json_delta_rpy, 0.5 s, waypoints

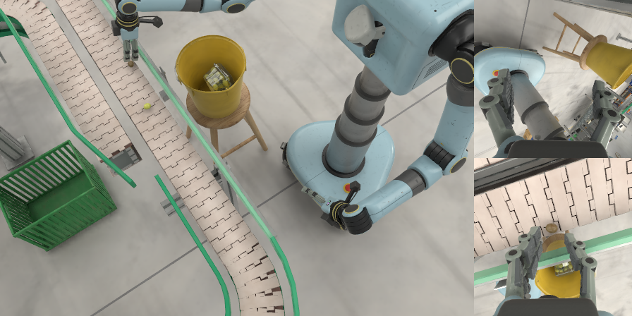R 627 -515 963, 24 -10 -97, -25 -97 3, 36. L 368 190 733, 2 -62 -79, 32 -74 59, 104. Camera 760 459 2064, -18 -37 -91, -83 55 -6

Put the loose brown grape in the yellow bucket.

{"right": {"position": {"x": 10.4, "y": -3.6, "z": -51.8}, "rotation": {"roll": 0.9, "pitch": 1.5, "yaw": 0.0}}, "left": {"position": {"x": -0.1, "y": -0.1, "z": 0.1}}}
